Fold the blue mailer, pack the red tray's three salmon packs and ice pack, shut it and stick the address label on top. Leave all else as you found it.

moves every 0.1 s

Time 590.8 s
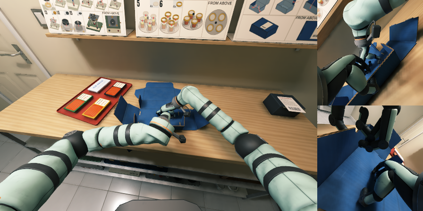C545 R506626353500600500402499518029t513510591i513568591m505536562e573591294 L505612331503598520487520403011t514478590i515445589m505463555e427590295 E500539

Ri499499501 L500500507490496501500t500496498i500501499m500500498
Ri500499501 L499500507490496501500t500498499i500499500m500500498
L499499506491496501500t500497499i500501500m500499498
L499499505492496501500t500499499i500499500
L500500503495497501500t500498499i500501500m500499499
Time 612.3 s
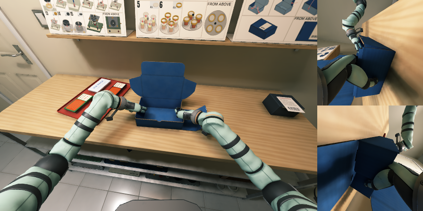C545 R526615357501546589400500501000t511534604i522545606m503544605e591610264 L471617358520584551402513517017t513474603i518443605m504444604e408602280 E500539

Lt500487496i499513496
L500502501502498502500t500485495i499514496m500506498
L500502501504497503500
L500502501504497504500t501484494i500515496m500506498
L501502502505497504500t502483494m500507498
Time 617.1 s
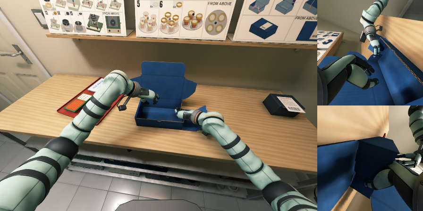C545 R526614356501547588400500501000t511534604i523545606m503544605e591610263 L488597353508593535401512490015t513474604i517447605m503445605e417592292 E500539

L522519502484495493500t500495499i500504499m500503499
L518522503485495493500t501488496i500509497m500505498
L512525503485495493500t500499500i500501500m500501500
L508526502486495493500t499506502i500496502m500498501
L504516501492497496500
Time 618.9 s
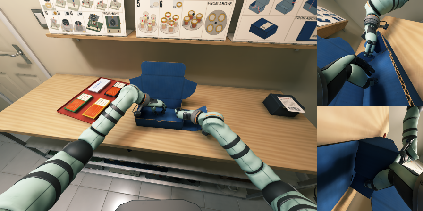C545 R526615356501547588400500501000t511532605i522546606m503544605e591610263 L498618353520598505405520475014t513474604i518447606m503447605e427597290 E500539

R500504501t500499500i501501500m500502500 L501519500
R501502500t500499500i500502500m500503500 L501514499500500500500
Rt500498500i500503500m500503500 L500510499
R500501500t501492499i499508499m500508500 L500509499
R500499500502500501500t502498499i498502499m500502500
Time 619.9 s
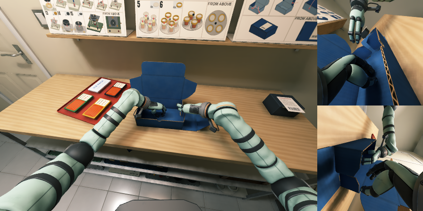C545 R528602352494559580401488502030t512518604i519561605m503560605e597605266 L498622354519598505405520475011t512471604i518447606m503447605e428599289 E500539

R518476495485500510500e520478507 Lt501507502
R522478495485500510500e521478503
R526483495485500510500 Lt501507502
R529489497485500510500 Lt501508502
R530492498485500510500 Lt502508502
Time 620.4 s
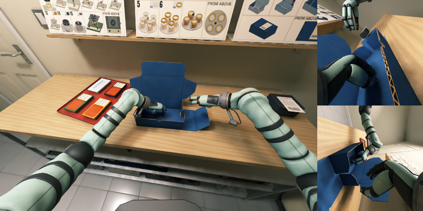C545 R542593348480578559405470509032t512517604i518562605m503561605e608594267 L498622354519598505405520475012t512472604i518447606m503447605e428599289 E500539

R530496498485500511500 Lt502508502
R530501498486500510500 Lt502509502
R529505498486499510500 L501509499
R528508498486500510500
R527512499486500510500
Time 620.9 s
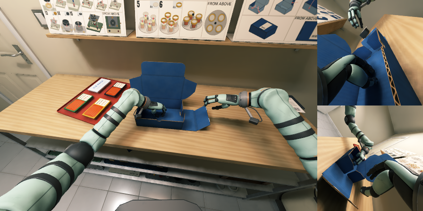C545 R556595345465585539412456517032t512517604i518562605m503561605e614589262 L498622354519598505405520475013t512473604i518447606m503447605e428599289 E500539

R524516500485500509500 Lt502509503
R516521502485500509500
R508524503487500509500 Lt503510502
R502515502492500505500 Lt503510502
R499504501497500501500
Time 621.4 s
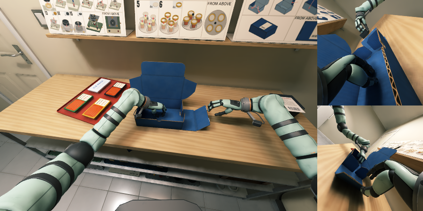C545 R563605345451585518420448529032t512517604i518562605m503561605e612591263 L498622354519598505405520475013t512473605i518447606m503447605e428599289 E500539

hold
hold
Lt503511501
hold
R500500501
R500500502
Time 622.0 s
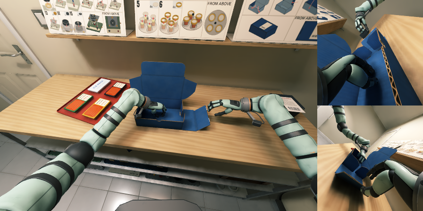C545 R563605346451586518419448529032t512517604i518562605m503561605e612590263 L498622354519598505405520475014t513474604i518447606m503447605e428599289 E500539

hold
Lt503511503
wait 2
R497505502i500499500
R494511503t501505500i500496500m500498500
R493512503499501500500t500502500i500497500
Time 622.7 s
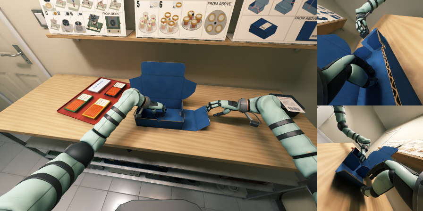C545 R562608346451586518419448529030t512518604i518560605m503561605e611592264 L498622354519598505405520475014t512473605i518447606m503447605e428599290 E500539

R493512502t500502500m500499500
R494510501t501508499i499494499m500497500 Lt504512502
R493507501t500503500i500495500m500495500
R493506501t500503501i500495500
R494505501t500502501i500496500m500495500
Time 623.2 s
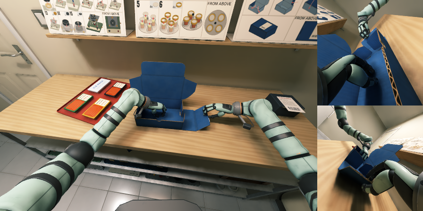C545 R558613347451586517420448530019t513523604i518554605m503556605e608595264 L498622354519598505405520475014t513474605i518447606m503447605e428599289 E500539

Ri500495500m500495500
R499500500t500505500i500495500m500495500
Rt500505500i500495500m500495500
Rt500505500i500495500m500495500
Rt500505500i500495500m500495500
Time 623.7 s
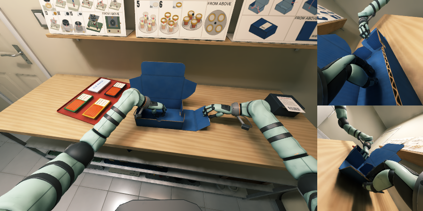C545 R558614347451586517420448530006t513529605i518547605m503548605e608595264 L498622354519598505405520475014t513474605i518447606m503447605e428599289 E500539

Rt499505500i500495500m500495500 Lt504513502
R498497501500500499500t500503500m500499500
R494488502498498495500t501508497i499495498m501498498
R489478502496497490500t502515494i499492496m501495497
R484473503496498486500t502519491i499489494m501493496
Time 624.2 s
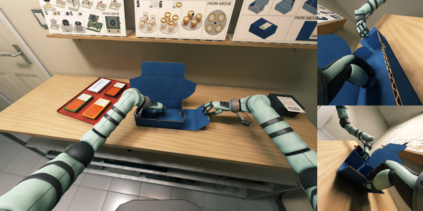C545 R555609347458590514415456529000t513532605i517543605m504546605e609591268 L498622354519598505405520475014t513474605i518447606m503447605e428599290 E500539

R480471503495499485500t502518492 Lt504512501
R475470504494500484500i499488495m500493497
R471470504494500483500
R467474504495500483500
R464478505495500483500
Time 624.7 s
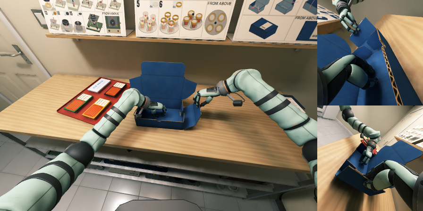C545 R542596349488599504406487531000t513533604i522541605m504546605e607573283 L498622354519598505405520475014t513474603i518447606m503447605e428599289 E500539

R461483505494500483500 Lt504511503
R459487505494500483500
R458493505495500483500
R464499504496500485500t502514495i495492496m500495497 Lt504511503
R495501501499500497500t501505499i498497499m500498499
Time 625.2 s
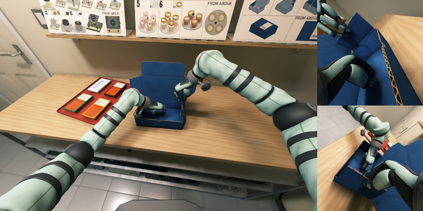C545 R522592351520598493407521531000t513533604i521542605m504546605e588560301 L498622354519598505405520475013t513473604i518447606m503447605e428599289 E500539

R528501497503500509500t500499500i501500500m500501500e527516482
R541503495505500515500t500499500i502501500m500501500
R539504495505500516500t500501500i501499500m500499500
R532490496505500516500t500501500i500500499m500500499 Lt503513502
R527476497505499516500t500497500i501506500m500504500
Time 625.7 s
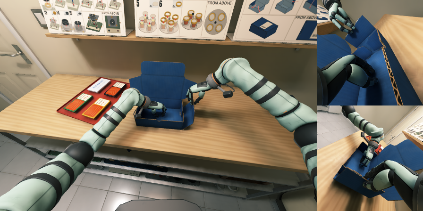C545 R538591349496600502405495532002t513530605i522543606m504547605e604568288 L498622354519598505405520475014t513474605i518447606m503447605e427599289 E500539

R530478496505499516500t500490499i500512500m500510499
R536490496504499516500t500485499i499517500m500514500
R538504496504499516500t500483500i498517500m500517500
R534515496505499516500t500482500i497519499m500517500
R525525497505499516500t500488500i498514499m500512500
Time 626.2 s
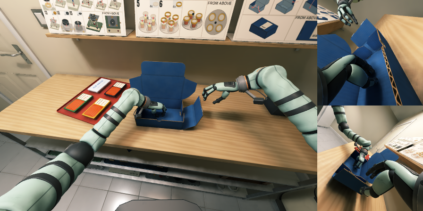C545 R555588347465593511411464528041t513512604i520564606m504567605e614576273 L498622354519598505405520475014t513474604i518447606m503447605e428599289 E500539

R516532497504499515500i498509500
R507534498504499515500i498504500
R501532499504499515500
R499520500503500509500i499500500
hold
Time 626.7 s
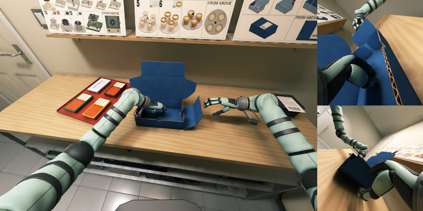C545 R559603346442580516423440523055t513505604i518573605m504573605e609592266 L498622354519598505405520475014t513474604i518447606m503447605e428599289 E500539

hold
Lt504511502
hold
hold
R499499500
hold
R499499500
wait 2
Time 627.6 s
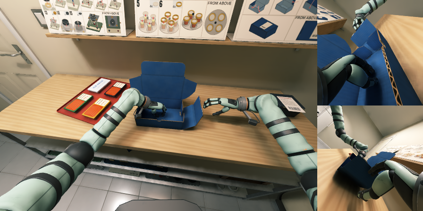C545 R559603347442580517423440523055t513505604i518573605m504573605e609592266 L498622354519598505405520475014t513474604i518447606m503447605e428599289 E500539

R493507504500499500500
R486513507
R480503506
R474490504
R471486503500500500500 Lt504511502
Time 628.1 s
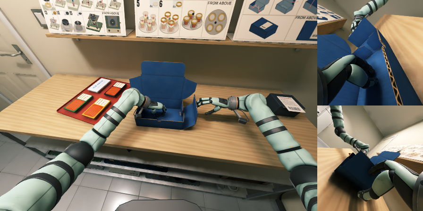C545 R549604349442580516423440522055t513505604i518573605m504573605e605594269 L498622354519598505405520475014t513474604i518447606m503447605e428599289 E500539

R469488503
R467492503
R467497503
R468503503
R469508503500499499500
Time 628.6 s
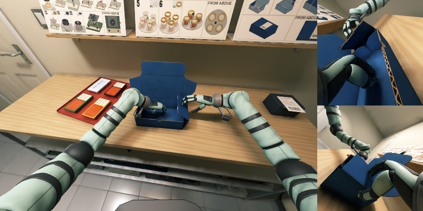C545 R531603351442580516423440522055t513505604i517573605m504573605e599596274 L498622354519598505405520475014t513473604i518447606m503447605e428599289 E500539

R471511501499497495500
R476513500500496490500t500503500i500498500m500498500
R486514500503495487500t500507500i500497500
R495514499506494488500t500514500i500492500m500496500
R499512500508494490500t500510500i500494500
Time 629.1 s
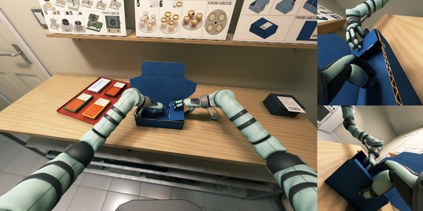C545 R523610351455588516412453513048t513510604i517571605m504571605e595595280 L498622354519598505405520475013t513473604i518447606m503447605e428599289 E500539

R501510500508496491500t500506500
R500508500507498492500t500503500
R500506501507498493500t500504500i500494500m500497500
R501505501507499493500t500505500
R502505501507500493500t500505499i500495499m500496500
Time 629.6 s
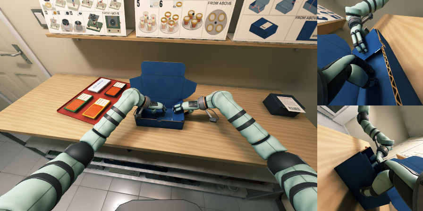C545 R524614351469591528405467502037t513516605i517565606m504567605e595595280 L498622354519598505405520475013t513473604i518447606m503447605e428599289 E500539

R502504500507500494500t500505499i500495499m500496500
R502503500507500494500t500505499i500495499m500496500
R501503500508501495500t500506500i500495500
R502503500508502495500t500506499i500493499m500497499
R502503501508502495500t500507499i500492499m500497499
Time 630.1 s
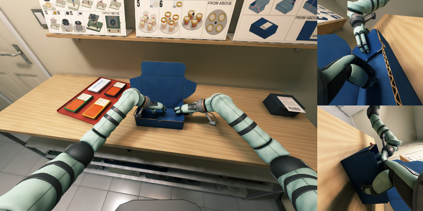C545 R526616352479588542403477500026t513523603i518561605m504561604e597596277 L498622354519598505405520475013t513473604i518447606m503447605e428599289 E500539

R501503501508502494500t500507499i500491499m500496500
R501502501509503493500t500506499i500491499m500496500
R501502501508503493500t500508498i500490498m500496500
R501502501505502496500t500509498i499488497m500495499
R502502502t500510497i499487497
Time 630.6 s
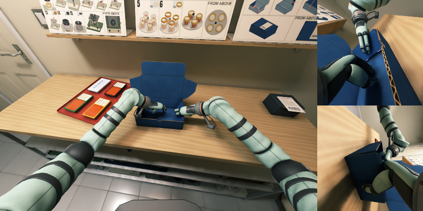C545 R526617352490584554401487502019t513526603i518558605m504557604e598598275 L498622354519598505405520475013t513473604i518447606m503447605e428599290 E500539

Rt500511497i499487497m500496499
Rt501512497i500487497m500495499
Rt501513496i500486496 Lt505512503
R500501502501501498500t501514495i500485496m500494498
R500502502503503496500t501515495i499484496m500494498
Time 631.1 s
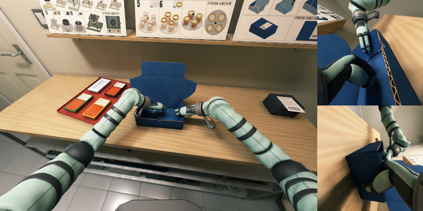C545 R527617352492583555401489503015t513528603i518556605m504555604e597598275 L498622354519598505405520475013t513473604i518447606m503447605e428599290 E500539

R500503502504503496500t501516494i499484495m500494498 Lt505513502
R500503502504503496500t501517494m500494498
R499503503504503495500t502519493i499485495m500494498
R499503503503503495500t503519493
R499503503503503495500t503521492i498485495m500495498
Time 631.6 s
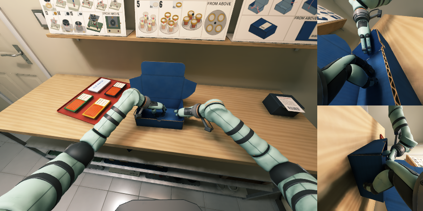C545 R526617352501579561400496507010t513529603i518552604m504552604e596599275 L498622354519598505405520475013t512473604i518447606m503447605e428599290 E500539

R499504503504503495500t503521491m500495498
R499507503504503496500t503522490i499485494m500495498
R499511503503503497500
R499514503503503497500
R498517503502502497500t504518493i500491497 L500510500499500499500
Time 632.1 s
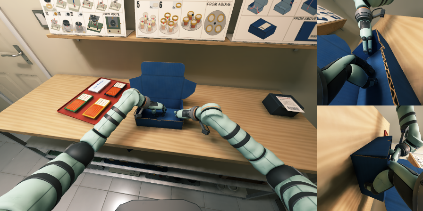C545 R527619353511574566401503514004t511530602i517546602m504548602e594602274 L498622354519598506405520476014t511474604i518447606m503447605e428599291 E500539

R498517503502501498500t502507498i500499500m500501500 Lt506512502
R499516504t501500500i500504501m500503501
Rt502500500i500505501m500504501
Ri500504501
Ri500501500
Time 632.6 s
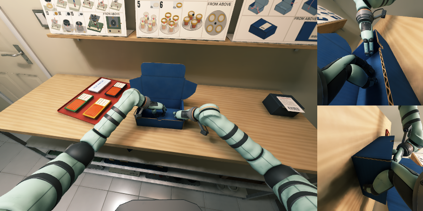C545 R526620353512575565401504514013t510525604i517550604m504552603e593603274 L499622354520598505405521476013t511473604i518447606m503447605e429599290 E500539

hold
Rt502504499
Rt502505498
Rt502506498
Lt506513503
Rt502507498
Rt503507498
Rt503508498 Lt507514502
hold
Rt503509498
hold
Rt503509497
Rt503510497
E502499
Rt503510497 E516490
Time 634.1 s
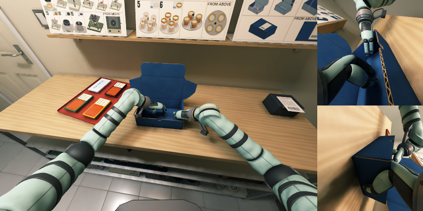C545 R527620353513575564401504515012t511526603i517550603m504552603e593603274 L499622354520598505405521476013t512473604i518447606m503447605e429599291 E500538

Rt503511497 E541473
E564457
E571452
Rt503512496 Lt507514502 E554463
R502511503
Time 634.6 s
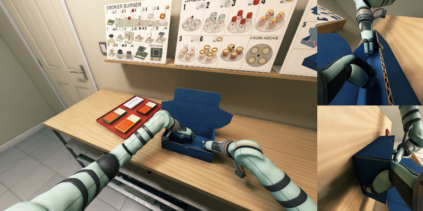C534 R559624337531575558409504542011t511527603i517550603m504552603e602606243 L533626347521598500402521503013t512473604i518447606m503447605e448603305 E516528

Rt504512496
hold
Rt504513496 L500509500
hold
Rt504513495
hold
R502507502t503505497i500507501m500507501 L499494500499499500500
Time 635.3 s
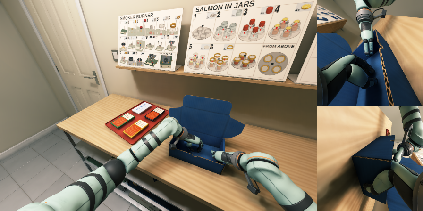C532 R564625334533575557411505546011t511527603i517550603m504552603e602607238 L538626345521598499402521507013t512473604i518447606m503447605e451603306 E518526

R503500501t504499499i500512501m500511501e498504494 L497473500499496500500e495495504
R502486499t504494501i500512502m500510502 L493457500499491501500t501504501e491491508
R499470496t502491502m500506501 L488454499499486502500t496494499i500498499m500498500
R496459493t500489502i500504501m500503501 L481457497499484502500t495497499i500492500m500492500
R496456492t498491502 L475460497499484502500t496504498i500487500m500487500
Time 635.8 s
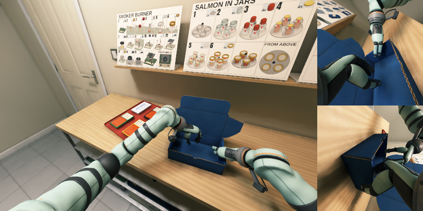C532 R563613331533574559411504545030t515521603i517563605m504563605e604603237 L531607343518598501402518487024t515481605i518445605m503444605e443598309 E518526

R498460491499502502500t497494501m500501500 L470466498499483502500t498512499i500484500m500484500
R501466489497505504500 L466472500499483502500t499516500i500483500m500483500
R503473487496509507500t499498500 L463478501498484503500t500515500i500485500m500485500e473490503
R505480486495512509500t500499500e505492501 L459482502498484503500i500490500e471491501
R506483485495513510500t500494500i500506500m500506500e505494499 L457487502498483503500
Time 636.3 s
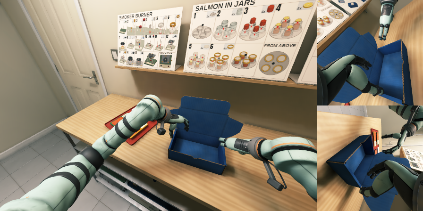C532 R565597325532580551417498556037t513514604i517564606m504564605e609595240 L513592343513599505411514457066t513500605i518421606m503421605e428592312 E518526

R506485485494513510500t500489500i500511500m500511500 L456492502498483503500
R507486484494513510500t500485500i500515500m500515500 L455495504499483503500t500501500
R508488484494513510500 L455499506499483503500
R509489483494513511500 L456503507498483503500e470496489
R511490483494513511500 L458505510498483503500e474498488
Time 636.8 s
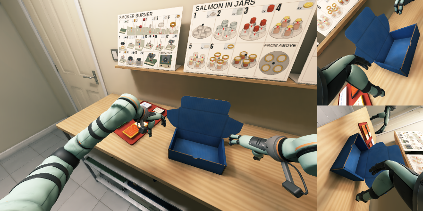C532 R569590316526590534435490575068t513499605i518580606m504580605e615589237 L488590346507600505429509430070t513502605i518420606m503420605e409588308 E518526

R512491483494513510500 L471504508499488502500
R512492484494513510500 L488502503
R513494484494513510500
R515494484494513510500
R516496484494512510500e508493482 L500499499
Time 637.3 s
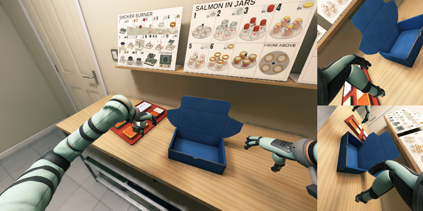C532 R576586307514597518458489590070t513498604i518580606m504580605e621582229 L481592349505600505437507423070t513502605i518420606m503420605e404587306 E518526

R516497485494512511500e506495481
R517499486494513510500e506494481
R519501488494513510500
R514501492496509507500
hold
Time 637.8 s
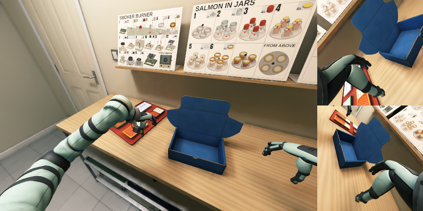C532 R584587300498600507481493598070t513498604i518580606m504580605e624579219 L481592349505600505437507423070t513502605i518420606m503420605e404587306 E518526

R500499499500501500500
L499499499
hold
hold
hold
R500499498 L499498498
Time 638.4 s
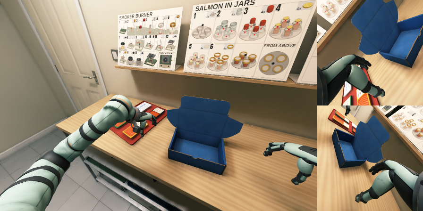C532 R585587300498600507482493598070t513498604i518580606m504580605e624579219 L481592349505600505437507423070t513502605i518420606m503420605e404587306 E518526

hold
hold
hold
R499494498e506478494 L500495499e491481502
R499486498e511446485 L500486498e481454502
R499478498e508433484 L498478497e481441499
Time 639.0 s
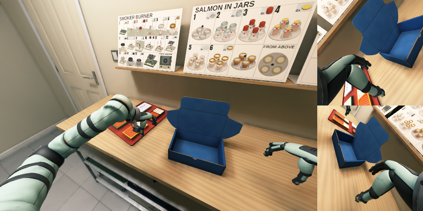C532 R585586300499600507482493598070t513498604i518580606m504580605e627569216 L481591349504600505437507423070t513502605i518420606m503420605e400579307 E518526

R499476497e503438488 L498475498e486442497
R500479498e500451492 L499479499e491450497
R501486500e499464496 L499487500e494462497
Re499479498 Le497477499
R501500501 L500499501
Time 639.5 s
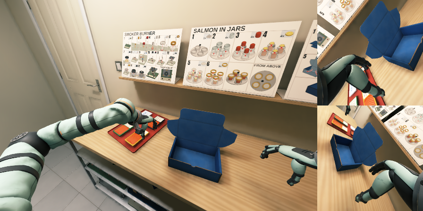C530 R587589306499600507482493598070t513498604i518580606m504580605e630555217 L483594354504600505437507423070t513502605i518420606m503420605e397566311 E518526

hold
hold
L499498498
B500500499
B500503493
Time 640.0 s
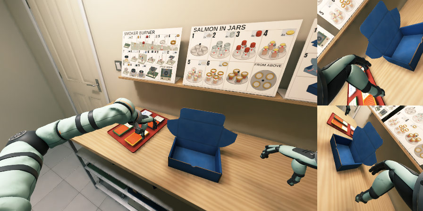C530 R587588305498600507482493598070t513498604i518580606m504580605e629555216 L482593354505600505437507423070t513502605i518420606m503420605e396565311 E518526

B500508481
R498498500 B501513467
B502518454
B502522444
B502526436
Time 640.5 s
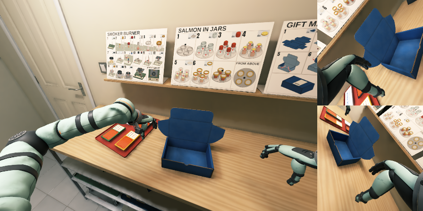C530 R586588305498600507482493598070t513498604i518580606m504580605e629555216 L482593354505600505437507423070t513502605i518420606m503420605e396565311 E518526

B502528431
B503528428
B503528428
B503528431
B502525436
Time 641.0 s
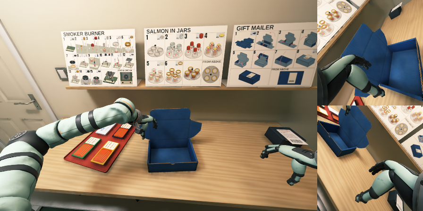C530 R587588305498600507482493598070t513498604i518580606m504580605e629555216 L483593354505600505437507423070t513502605i518420606m503420605e396565311 E518526

B502522445
B502518456
B501513468
B500507481
hold
